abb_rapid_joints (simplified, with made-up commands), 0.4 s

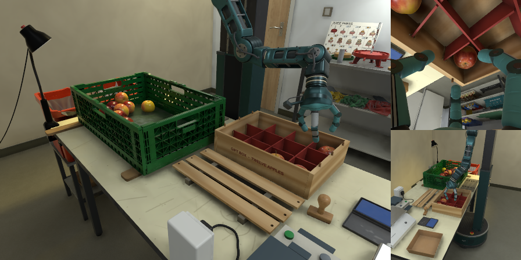R joints -92 27 72 -30 -78 -102, 91 514 146, -16 17 -97, -94 -34 10, 76, tips 0 -45 152, 41 23 152, -41 24 152. Torso joints 765. Base. Camera 893 797 532, -59 -67 -45, -75 67 0
MoveAbsJ [-92.1,26.9,71.9,-29.9,-78.2,-101.8], v10, fine, tool0;
g_MoveTo 76.3;
Set_thumb [0.0,-45.4,151.9];
Set_index [40.7,23.5,152.5];
Set_middle [-40.7,23.5,152.3];
Set_torso [765.1];
Set_base [0.0,0.0,0.0];

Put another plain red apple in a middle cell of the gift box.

MoveAbsJ [-79.1,23.2,80.9,-28.5,-85.2,-111.6], v400, fine, tool0;
g_MoveTo 76.0;
Set_thumb [0.0,-45.2,151.9];
Set_index [40.7,23.3,152.5];
Set_middle [-39.7,23.5,152.3];
Set_base [-0.1,0.0,0.0];
